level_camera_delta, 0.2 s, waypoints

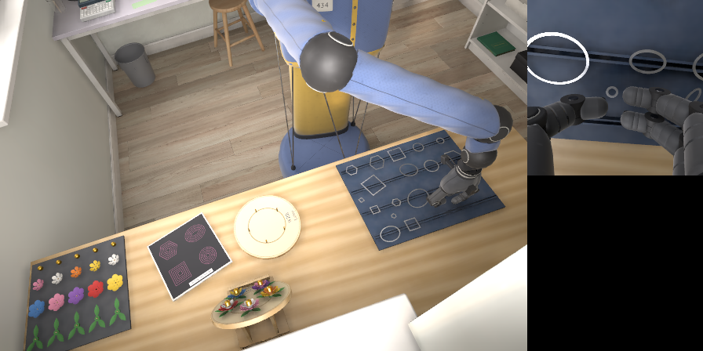R 459 1041 508, 1 100 1, 94 -2 33, 14, tips 0 -19 158, 15 17 160, -15 17 160. Base. Camera 1848, -11 84 53, 99 13 0

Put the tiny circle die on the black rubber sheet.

R498509499500500500501t500500500i500500500m500500500 B500500500
